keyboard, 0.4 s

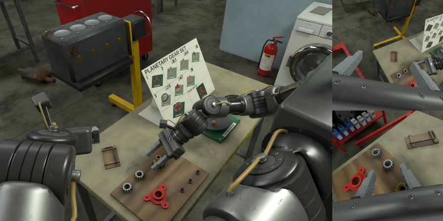R -43 736 600, -71 64 -27, -36 0 93, 56. L -222 418 414, -25 56 79, 97 8 24, 110. Base. Camera 821, 1 64 77, 100 -1 0

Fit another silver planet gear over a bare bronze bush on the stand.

R> a41 f8 s47 q4
